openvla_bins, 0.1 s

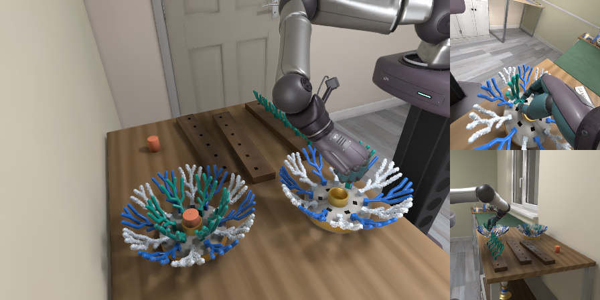R 280 57 643, 29 66 69, 68 36 -63, 0, tips 16 37 124, 16 58 125, 6 45 63, -10 43 56, -22 42 51. Base. Camera 508, -6 -82 -57

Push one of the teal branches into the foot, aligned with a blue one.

128 128 128 128 128 128 0 128 128 128 128 128 128 128 128 128 128 128 128 128 128 128 128 128 128
